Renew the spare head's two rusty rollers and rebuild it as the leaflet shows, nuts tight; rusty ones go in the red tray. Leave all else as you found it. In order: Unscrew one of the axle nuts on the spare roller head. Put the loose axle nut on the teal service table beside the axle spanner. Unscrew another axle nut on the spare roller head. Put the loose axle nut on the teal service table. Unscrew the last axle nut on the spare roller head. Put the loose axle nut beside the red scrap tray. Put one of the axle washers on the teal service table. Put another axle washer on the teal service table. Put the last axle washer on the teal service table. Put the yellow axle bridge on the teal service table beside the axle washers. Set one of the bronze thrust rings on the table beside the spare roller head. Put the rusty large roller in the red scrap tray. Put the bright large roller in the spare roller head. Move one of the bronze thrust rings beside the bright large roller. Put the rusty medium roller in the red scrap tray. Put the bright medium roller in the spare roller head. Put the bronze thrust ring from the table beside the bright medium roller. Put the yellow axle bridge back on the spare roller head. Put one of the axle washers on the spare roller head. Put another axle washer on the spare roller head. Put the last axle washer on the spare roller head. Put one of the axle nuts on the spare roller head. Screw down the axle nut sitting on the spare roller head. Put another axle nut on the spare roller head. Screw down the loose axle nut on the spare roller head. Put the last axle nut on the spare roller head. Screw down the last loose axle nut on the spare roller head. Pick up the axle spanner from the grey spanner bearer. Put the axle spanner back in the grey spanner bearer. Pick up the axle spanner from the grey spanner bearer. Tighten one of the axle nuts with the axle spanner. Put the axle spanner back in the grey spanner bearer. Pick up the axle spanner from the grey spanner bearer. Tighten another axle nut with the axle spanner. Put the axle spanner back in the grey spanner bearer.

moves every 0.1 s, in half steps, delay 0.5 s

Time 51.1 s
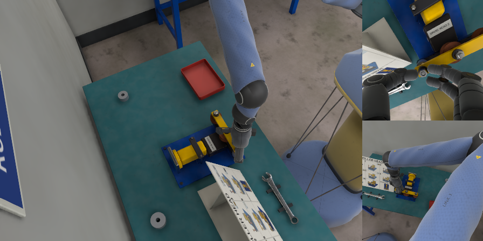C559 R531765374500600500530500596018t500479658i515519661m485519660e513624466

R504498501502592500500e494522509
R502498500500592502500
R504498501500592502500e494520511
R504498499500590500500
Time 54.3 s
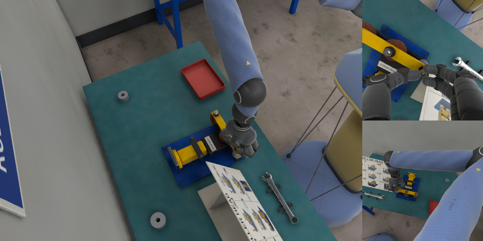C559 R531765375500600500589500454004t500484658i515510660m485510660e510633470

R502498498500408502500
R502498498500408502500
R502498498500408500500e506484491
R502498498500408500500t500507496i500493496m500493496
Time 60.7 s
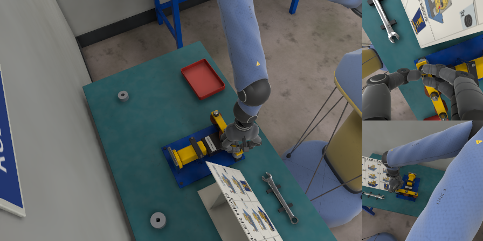C559 R532763374500600500400500500002t500485657i515509659m485511659e520609459

R520492500500504500500
R535488500500514500500
R541490499500544500500e475552526
R541494499500574500500e453604547
R530498501500586500500e464588534
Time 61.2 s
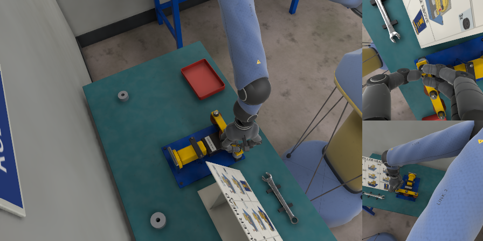C559 R532762374500600500400500500002t500485657i515509659m485511659e520609459

R526498503500586500500e484544511
R531498499502584500500e492522501
R531498497502584500500e492520499
R529498499500584500500e493518503
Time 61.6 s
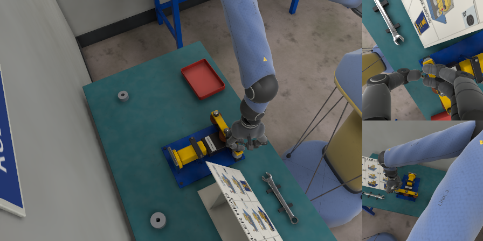C559 R539760374500600500403500524002t500485657i515509659m485511659e515619464

R526498501500584500500e495512503
R528498501500586500500e496512497
R528498501500586500500e494516499
R528502501500584498500e494518499
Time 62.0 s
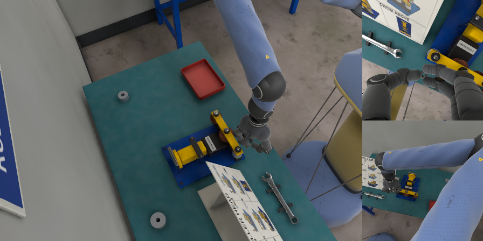C559 R545761375500600500438500578002t500485657i515509659m485511659e513625465

R530506501500584498500
R530508501502584500500
R530512501502584500500e494522487
R533526500500582500500e492530486
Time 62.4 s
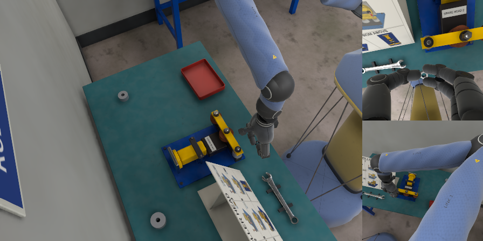C559 R550760375500600500498500600002t500485657i515509659m485511659e512627464

R535546500500578500500e487548481
R534566502500560500500e484566477
R526584501500530500500e484576473
R520590500e483592483
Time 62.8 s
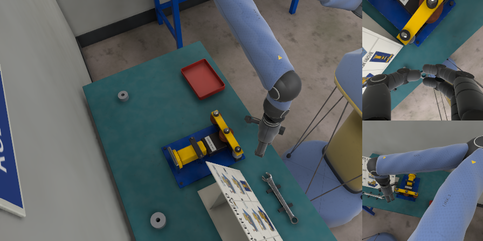C559 R556762376500600500559500581002t500485657i515509659m485511659e511631461

R516582501e485596495
R514568500e490576496
R510548500e494548499
R506526499e498526502
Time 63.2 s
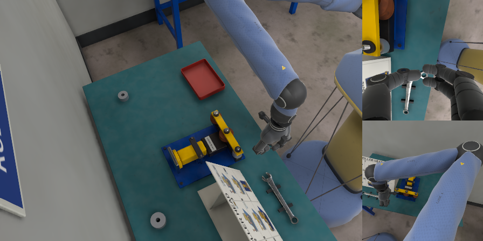C559 R563775376500600500591500542002t500485657i515509659m485511659e508644454

R502508498
R502500498
hold
hold
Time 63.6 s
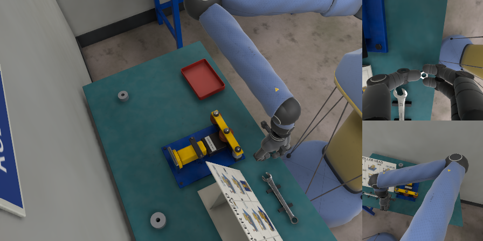C559 R566792376501600500591499541002t500485657i515509659m485511659e505660451

R502496498500502500500t500504498i500496498m500496498
Rt500501500i500499500m500499500
R502496500t500499500i500501500m500501500
R502496500t500497500i500503500m500503500
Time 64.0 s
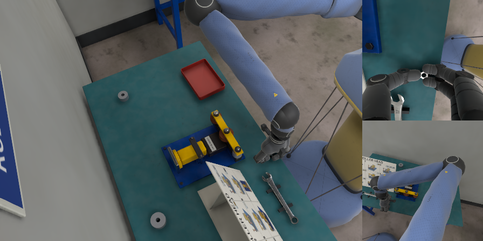C559 R566795376500600500591500541002t500485657i515509659m485511659e505661451

Rt500496499i500504499m500504499
Rt500493501i500510500m500508500
Rt500491500i500515500m500512500
Rt500495501i500511501m500509501
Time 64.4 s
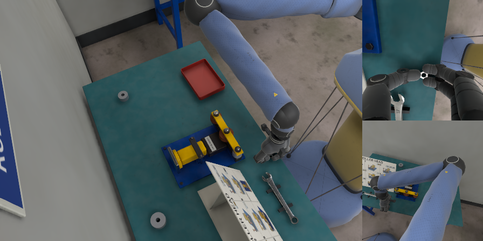C559 R566795376500600500592500540004t500484658i515510660m485512660e505661451

R502496498t500501500i500502500m500501500
R502488498t500501500i500499500m500499500
R502478498t500501500i500499500m500499500
R500464500
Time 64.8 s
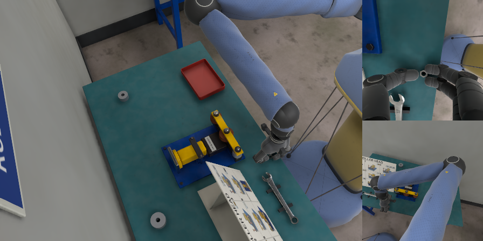C559 R566794376500600500592500540019t500477658i515518659m485519660e505661451

R498452502
R493432503
R487410506e510426536
R480402509500516500500e514420547
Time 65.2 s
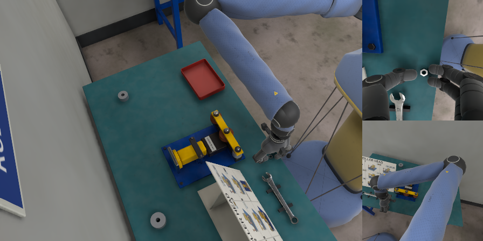C559 R566792376500600500592500540023t500476658i515522660m485522660e506659452

R471404513500540500500
R463424516502564500500
R458446517502584500500
R456468517502594498500e506488556
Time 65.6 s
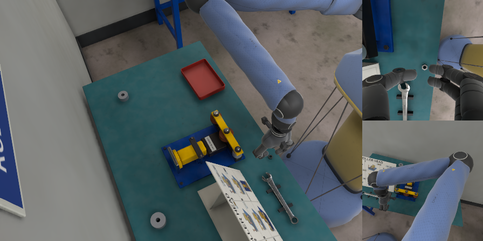C559 R563777377500600500592500540024t500476658i515522660m485522660e507647457

R458480517500596500500e507492552
R463488516500594500500
R465492516502594500500
R463496516502594500500e501512539
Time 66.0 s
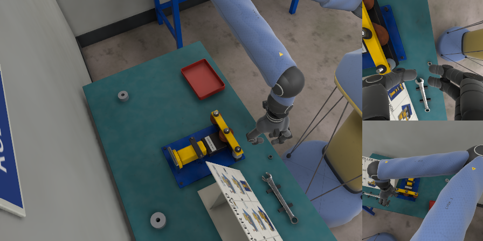C559 R556760381500600499600500495024t500476658i515522660m485522660e509636470

R463498514500594500500e503512539
R465498516500594500500e503514539
R465498516500594500500e504516537
R463498514502594502500e500518535
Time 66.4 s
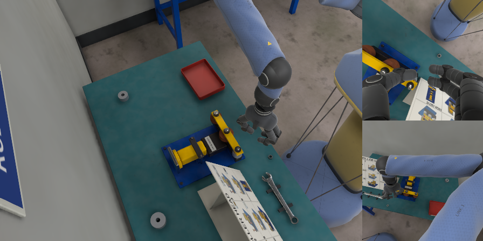C559 R546758385500600500571500429024t500476658i515522660m485522660e510636480

R463498514502594502500e502514533
R461498515500592500500e506512536
R458500517500590500500e505514540
R458504517500566502500e505506527
